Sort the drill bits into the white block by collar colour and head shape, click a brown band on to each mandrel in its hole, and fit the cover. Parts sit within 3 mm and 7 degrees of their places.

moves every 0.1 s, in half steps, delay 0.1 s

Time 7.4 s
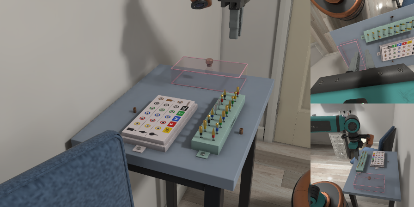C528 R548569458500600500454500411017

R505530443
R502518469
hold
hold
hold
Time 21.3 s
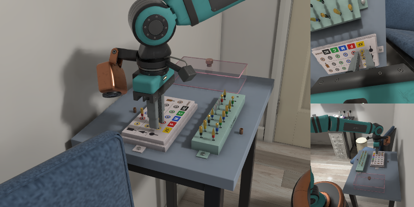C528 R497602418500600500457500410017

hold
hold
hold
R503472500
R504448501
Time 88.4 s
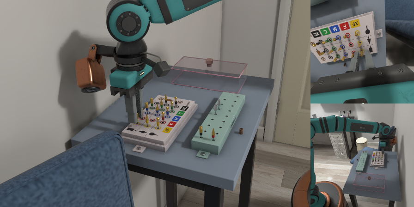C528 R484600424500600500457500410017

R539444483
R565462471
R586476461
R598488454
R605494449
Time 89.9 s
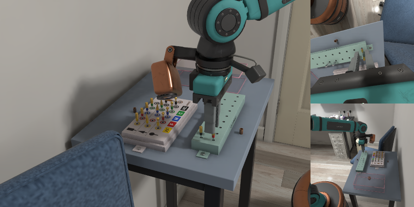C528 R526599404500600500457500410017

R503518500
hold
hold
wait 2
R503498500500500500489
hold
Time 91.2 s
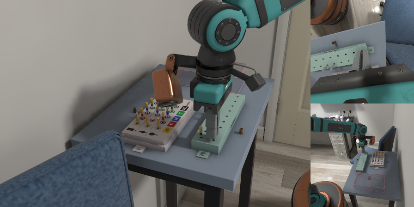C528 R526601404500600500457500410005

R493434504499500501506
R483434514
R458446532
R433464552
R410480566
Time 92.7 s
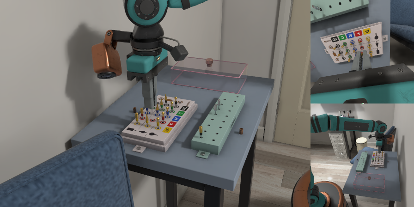C528 R493596427500600500457500410006

hold
hold
hold
R503504500
R503512500
R503520500
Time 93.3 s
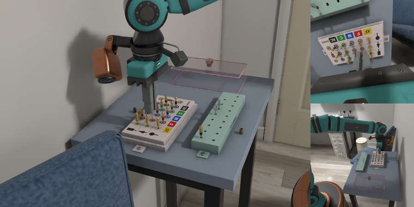C528 R493598427500600500457500410006

R503524500
R503518500
R503510500500500500511
hold
hold
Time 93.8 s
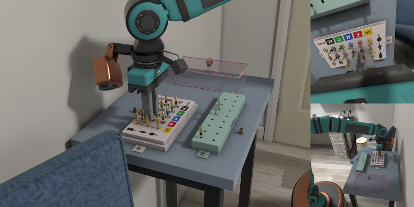C528 R493602427500600500457500410017

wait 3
R503470500
R506446497
R517436488
R531446477
R550462463
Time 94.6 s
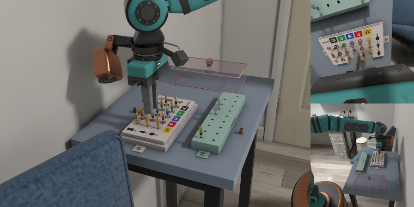C528 R495595426500600500457500410017

R567476448
R580488441
R586494435
R584498437
R581502440
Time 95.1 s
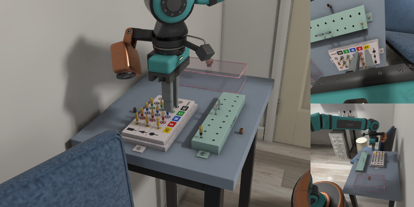C528 R508592415500600500457500410017

R567514451
R550524463
R531540477
R517546488
R508542497
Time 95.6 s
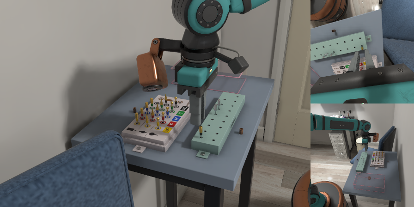C528 R519595407500600500457500410017

R504532499
R503518500
hold
hold
hold
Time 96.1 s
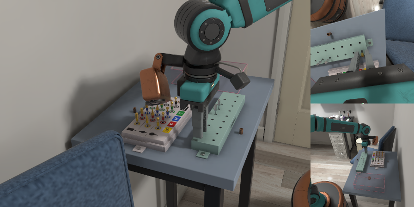C528 R520602407500600500457500410017

R503498500500500500490
hold
hold
R503498500500500500497
hold
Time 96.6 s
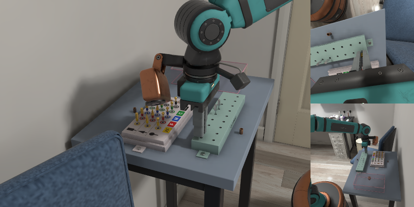C528 R520602407500600500457500410005

hold
R503496500500500500506
R503484500
R503470500
R503450500
R500436503
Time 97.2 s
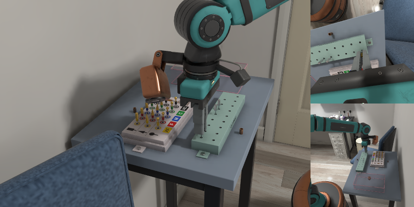C528 R520599407500600500457500410005

R495434514
R483438531
R470456557
R454472581
R446486598
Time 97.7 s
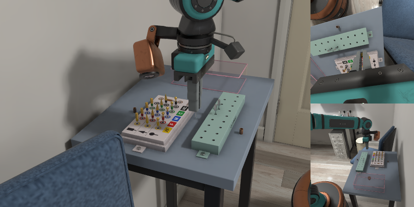C528 R516588412500600499457500410005

R442492608
R440496610501500501500
R440498610
R442500608
R446506601
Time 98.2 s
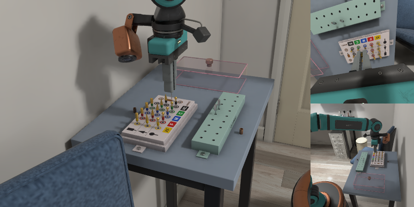C528 R504588434500600499457500410005

R456520583
R470536560
R483548534
R495548517
R500536506
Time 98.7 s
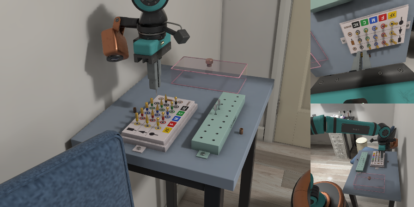C528 R496594448500600500457500410005

hold
hold
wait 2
R501504499
R503512497
R504520499
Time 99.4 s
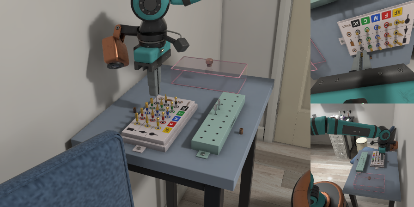C528 R496598448500600500457500410005

R503522500
R503518500
R503510500500500500512
hold
hold
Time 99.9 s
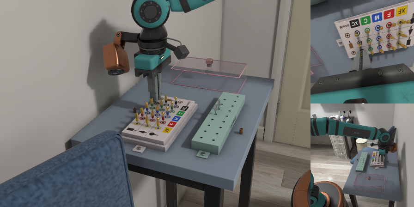C528 R496602448500600500457500410014

hold
hold
hold
hold
R503470500
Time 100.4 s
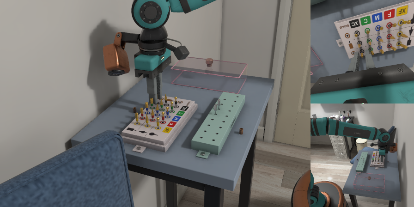C528 R496602448500600500457500410017

R506446500
R523436494
R545446488
R575462478
R599476471
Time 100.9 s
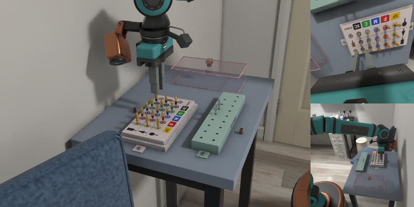C528 R499594447500600500457500410017

R617488466
R625494466
R625498466
R618502467
R596514473
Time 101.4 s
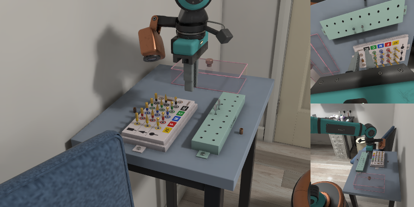C528 R521592441500600500457500410017

R569524481
R541532490
R521534496
R510530498
R504526499
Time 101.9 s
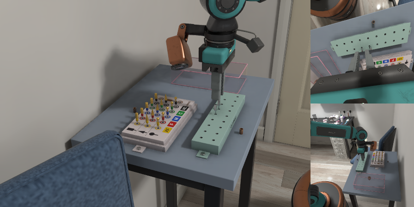C528 R534597437500600500457500410017

R503516500
hold
hold
hold
hold
R503498500500500500489
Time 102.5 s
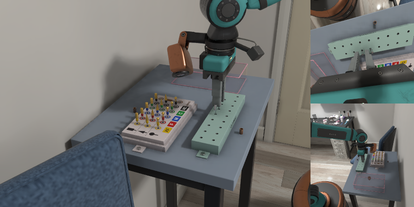C528 R534600437500600500457500410017

hold
hold
R501498501500500500497
hold
hold
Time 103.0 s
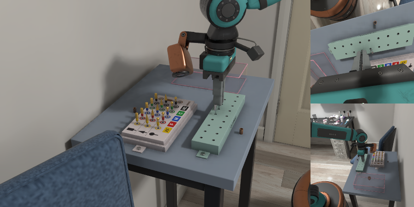C528 R534600437500600500457500410004

R501490499499500501506
R501478499
R503460500
R503442500
R494434503
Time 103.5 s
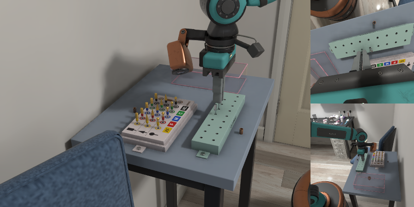C528 R534598437500600499457499410005

R480434512
R456446522
R433464535
R417482542
R409496545
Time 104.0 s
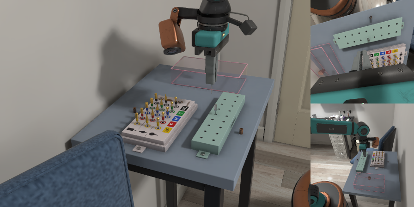C528 R528586440500600499457499410005

R417510542
R434528533501500501500
R458542523
R478550512
R493544504
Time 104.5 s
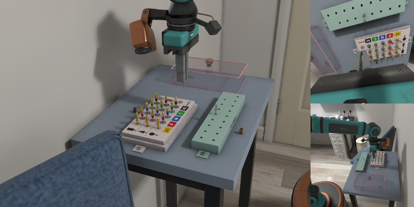C528 R512590448500600499457500410005

R499528501
hold
hold
hold
hold
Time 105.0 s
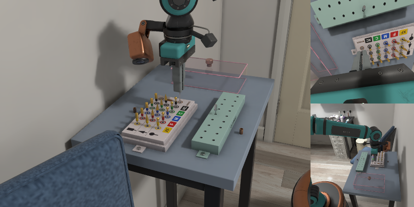C528 R511596448500600500457500410005

R503506500
R503512500
R503520500
R503522500
R503516500
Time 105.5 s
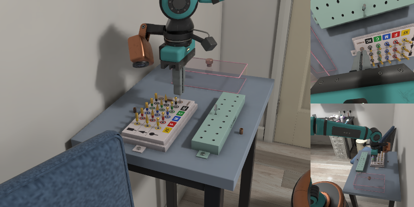C528 R511598448500600500457500410005

R503508500500500500512
hold
hold
hold
hold
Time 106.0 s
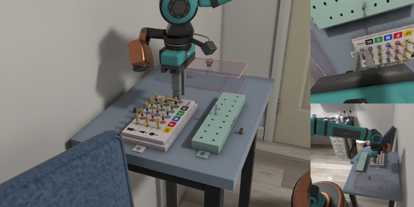C528 R511600448500600500457500410017

hold
R503478500
R504460499
R517450488
R532452476
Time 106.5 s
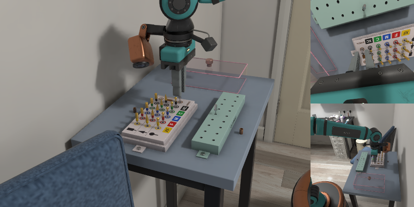C528 R511597448500600500457500410017

R555466456
R571478441
R581490431
R581498431
R569512441
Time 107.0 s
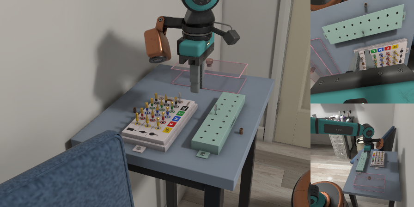C528 R523592438500600500457500410017

R553524457
R532532476
R517532488
R507530496
R504526499
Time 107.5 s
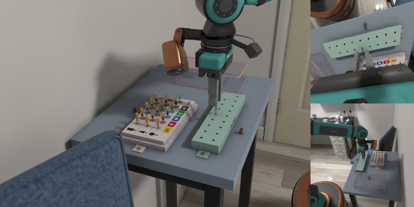C528 R531597431500600500457500410017

R503516500
hold
hold
hold
R503498500500500500489
hold
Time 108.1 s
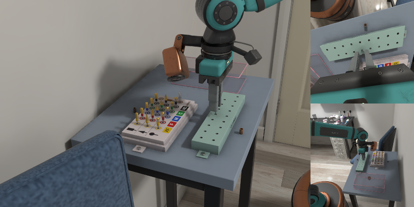C528 R531600431500600500457500410017

hold
hold
R501496499
R501484499500500500497
R503470500
R503450500
